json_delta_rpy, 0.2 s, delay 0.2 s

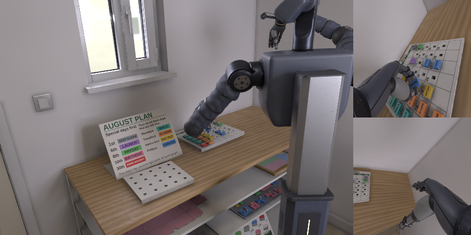R 614 -54 576, 0 0 -100, 100 0 0, 96, tips 15 -12 123, 21 106 124, 4 106 125, -13 107 122, -28 104 102. L 584 332 90, 6 -2 -100, -100 3 -6, 17, tips 15 -31 124, 23 -63 125, 6 -62 125, -10 -43 56, -22 -42 51. Base. Camera -994 406 745, 94 7 -34, 6 -100 -6

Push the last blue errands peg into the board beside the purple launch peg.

{"left": {"position": {"x": 35.6, "y": -12.8, "z": -3.9}, "rotation": {"roll": 0.2, "pitch": -0.2, "yaw": 12.4}, "grip": 0.02}}
